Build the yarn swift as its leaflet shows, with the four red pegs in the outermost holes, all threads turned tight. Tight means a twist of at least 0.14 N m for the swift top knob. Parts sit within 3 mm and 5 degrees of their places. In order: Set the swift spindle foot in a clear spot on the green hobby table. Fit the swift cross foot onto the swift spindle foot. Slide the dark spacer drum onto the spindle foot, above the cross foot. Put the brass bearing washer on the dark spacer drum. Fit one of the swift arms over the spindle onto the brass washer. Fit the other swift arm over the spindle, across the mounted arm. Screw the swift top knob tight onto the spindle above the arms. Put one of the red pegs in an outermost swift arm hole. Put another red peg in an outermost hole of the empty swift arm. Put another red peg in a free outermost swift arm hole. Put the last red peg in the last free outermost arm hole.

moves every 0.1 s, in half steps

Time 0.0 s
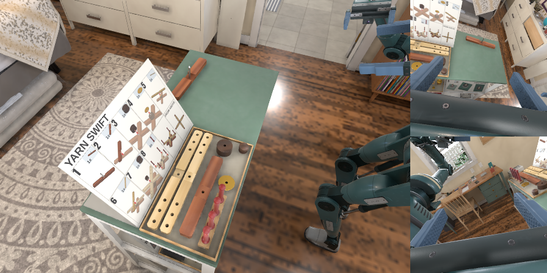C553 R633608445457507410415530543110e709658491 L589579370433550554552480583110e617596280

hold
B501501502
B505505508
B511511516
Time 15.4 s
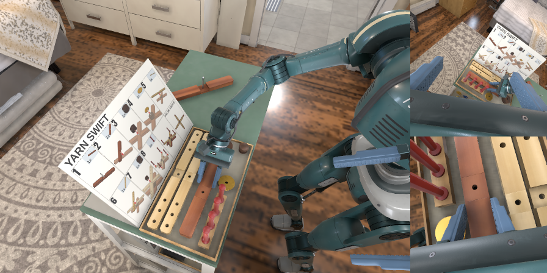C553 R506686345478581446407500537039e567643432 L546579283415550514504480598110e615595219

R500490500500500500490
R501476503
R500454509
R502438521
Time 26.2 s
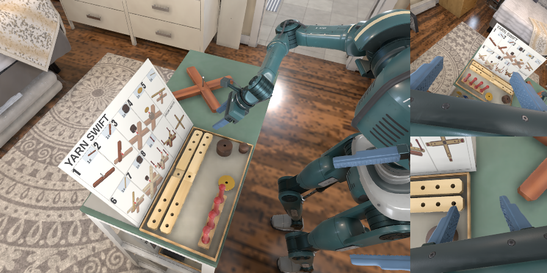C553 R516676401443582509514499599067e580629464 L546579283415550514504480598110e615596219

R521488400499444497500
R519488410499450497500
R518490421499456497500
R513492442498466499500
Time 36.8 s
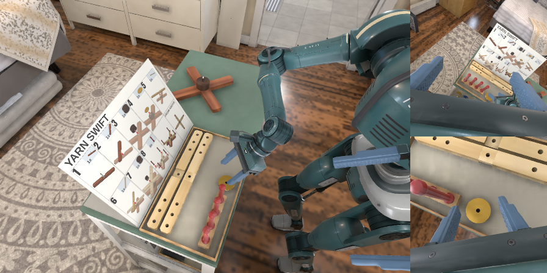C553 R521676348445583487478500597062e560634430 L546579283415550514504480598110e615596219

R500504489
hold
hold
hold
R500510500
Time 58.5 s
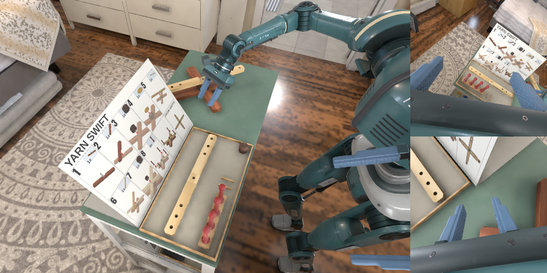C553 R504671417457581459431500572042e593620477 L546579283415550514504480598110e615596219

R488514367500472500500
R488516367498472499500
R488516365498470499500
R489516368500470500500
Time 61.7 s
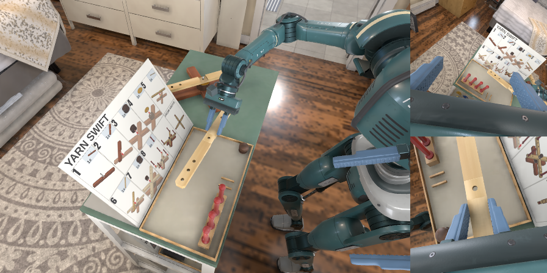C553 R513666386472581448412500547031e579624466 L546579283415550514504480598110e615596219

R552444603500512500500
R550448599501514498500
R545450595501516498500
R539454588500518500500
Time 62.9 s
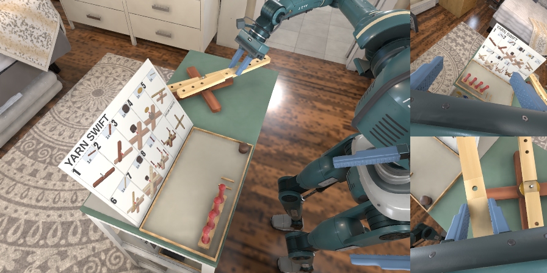C553 R529646435449581472452500587031e623602488 L546579283415550514504480598110e615596219

R490502542500544500500
R486508535500546500500
R482512529500550500500
R476516524502552501500
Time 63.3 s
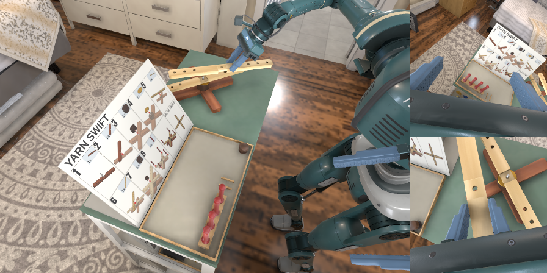C553 R526648442442581491486500599031e622603488 L546579283415550514504480598110e615596219

R471520520502554501500
R470524517500556500500
R469528515500558500500e434526486
R468530512500560500500e428528480
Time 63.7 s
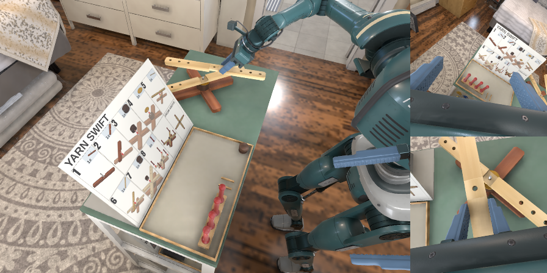C553 R519654446444581516527500596031e610609486 L546579283415550514504480598110e615596219

R468526512502560501500e425534473
R471528511502560501500
R471528511502558501500
R471528511500558500500
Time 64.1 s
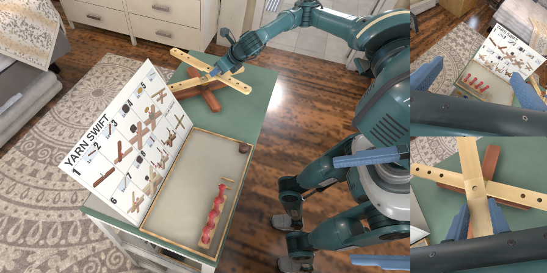C553 R513660449456581539566500575031e595616479 L546579283415550514504480598110e614596219

R474526510500558500500
R477526507502552501500
R480528506502544501500
R487526505502530501500
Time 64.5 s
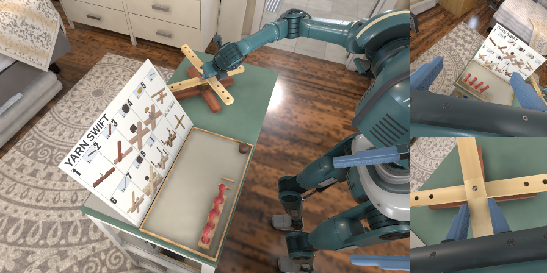C553 R508666450473581552589499546031e582622469 L546579283415550514504480598110e614596219

R492520503502518501500
R497512501
hold
hold
hold
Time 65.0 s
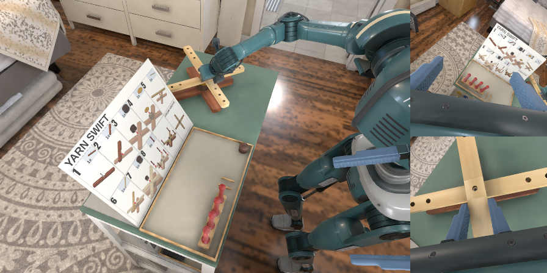C553 R507668451476581554591499542031e580624467 L546579283415550514504480598110e614596219

R500500500
R497504501
R496508505500502500500
R496508505
R497508503
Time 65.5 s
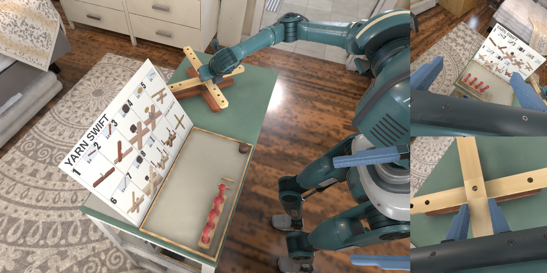C553 R507669451476581554591499541031e580624467 L546579283415550514504480598110e614596219

R497508501
R497510501
R500510500
R500512500
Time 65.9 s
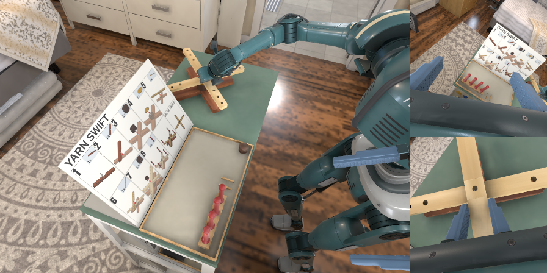C553 R506672452476581554591499541031e580625466 L546579283415550514504480598110e614596219

R500510500
R500510500
R501512498
R500500500
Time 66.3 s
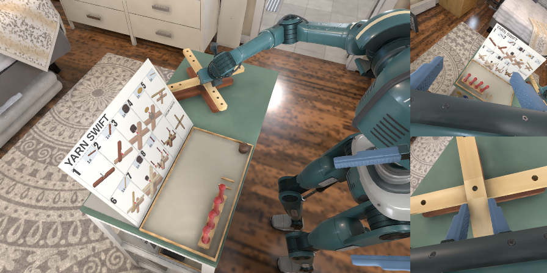C553 R506673451476581554591499541031e580626466 L546579283415550514504480598110e614596219

hold
hold
hold
hold
hold
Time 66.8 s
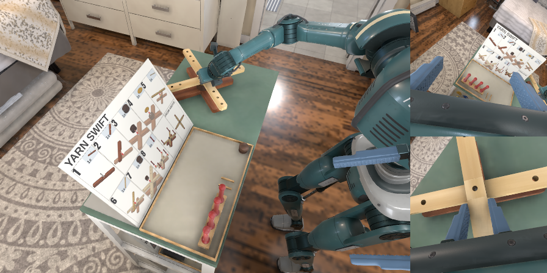C553 R506673452476581554591499541031e580625466 L546579283415550514504480598110e614596219

R501492498
R501484498
R501480498
R503480497
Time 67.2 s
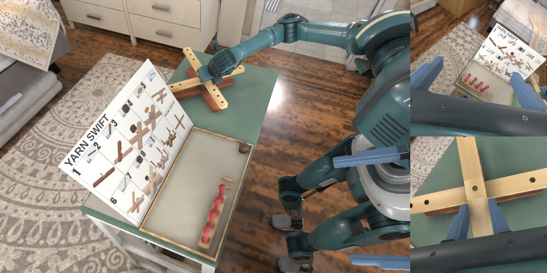C553 R506670451476581554591499541031e580625466 L546579283415550514504480598110e614596219

R505484494
R508490493
hold
hold
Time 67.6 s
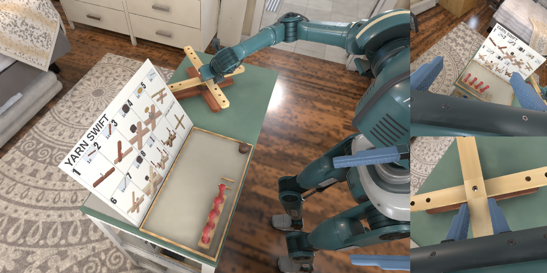C553 R507668450476581554591499541031e580624467 L546579283415550514504480598110e614596219

R500500500
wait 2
R497502501
R497506503
R496508505
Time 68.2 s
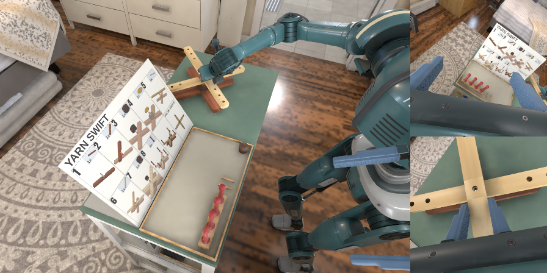C553 R507669451476581554591499541031e580624467 L546579283415550514504480598110e614596219

R493508506
R496508505
R497508503
R499510502
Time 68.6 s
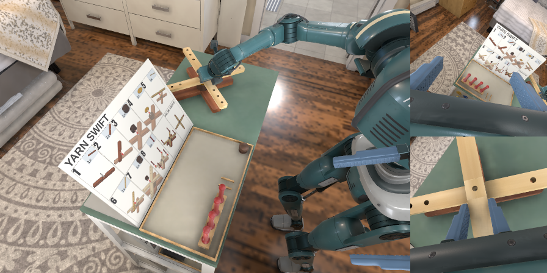C553 R506671452476581554591499541031e580625466 L546579283415550514504480598110e614596219

R500510500
R501510498
R500512500
R500512500
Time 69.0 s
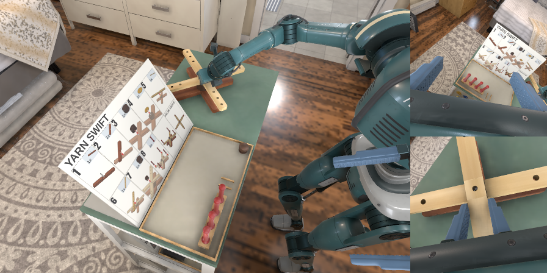C553 R506673452476581554591499541031e580626466 L546579283415550514504480598110e614596219

R500512500
R501510498
R500500500
hold
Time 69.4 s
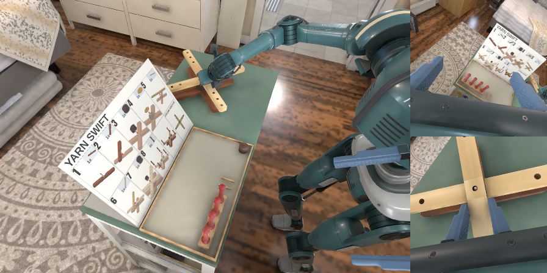C553 R506674451476581554591500541031e580626466 L546579283415550514504480598110e614596219

hold
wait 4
R502500501
R502500501500502500500
R502502501
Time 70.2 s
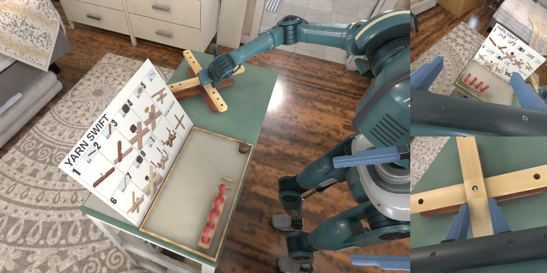C553 R506674452477581554591499540031e580626466 L546579283415550514504480598110e614596219

R500504500
R500508500
R500512500
R500500500
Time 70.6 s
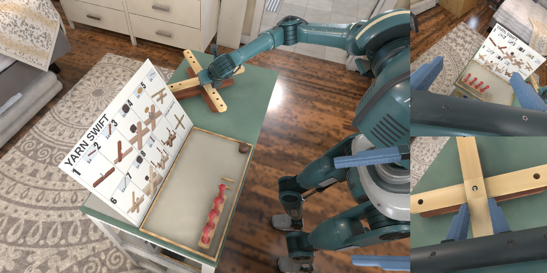C553 R506674452476580555592499540031e580627466 L546579283415550514504480598110e614596219

hold
hold
hold
hold
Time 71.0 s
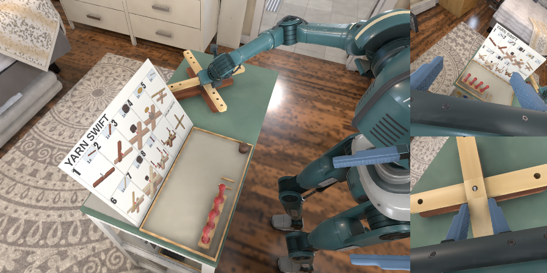C553 R506674452477581554592499540031e580626466 L546579283415550514504480598110e614596219

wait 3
R499502502
R499506502
R500510500
R500510500
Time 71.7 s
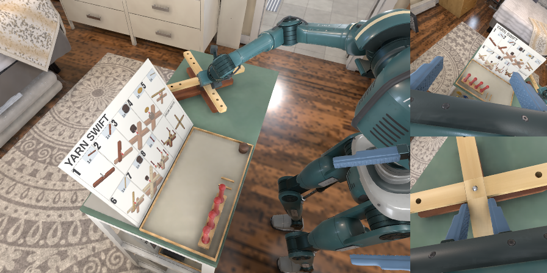C553 R506676452477581554592500540031e580627466 L546579283415550514504480598110e614596219

R500508500
R500500500
hold
hold
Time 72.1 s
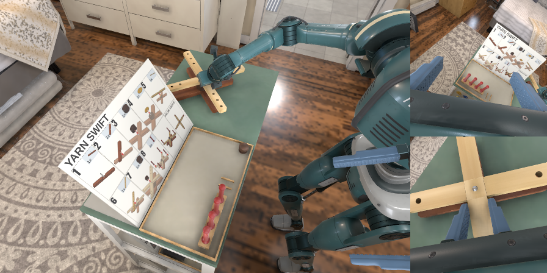C553 R506676452477581554592500540031e580627466 L546579283415550514504480598110e614596219

hold
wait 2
R500500500500500500514
hold
hold
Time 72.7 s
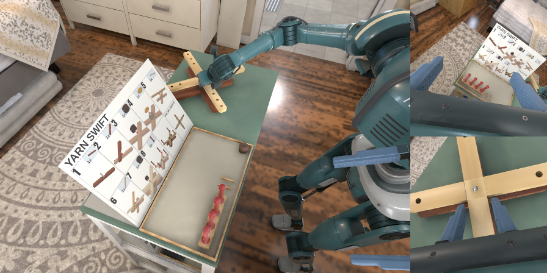C553 R506676452477581554592500540045e580627466 L546579283415550514504480598110e614596219

hold
hold
R500494500500498500500
R500482500
R503474488498490499500
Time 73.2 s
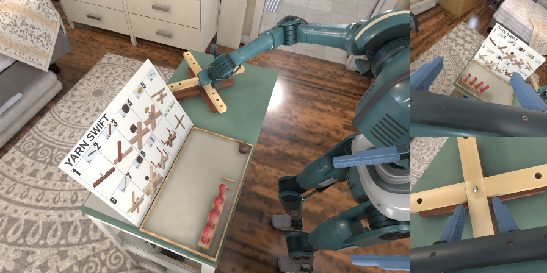C553 R506674452476581554591500541045e580626466 L546579283415550514504480598110e614596219

R509474471493474497500
R513480456490460493500
R518486446488452492500
R520492441489448491500
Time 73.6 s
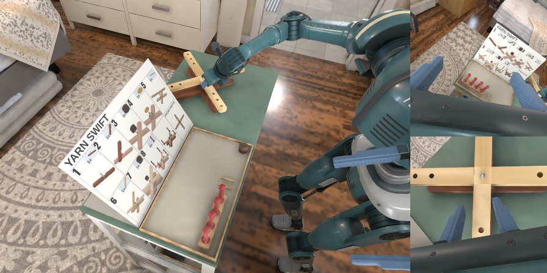C553 R509670443467585541577500563045e584624470 L546579283415550514504480598110e614596219

R524494438490446489500
R524494438490444489500
R523496440491446487500
R525498441493446486500
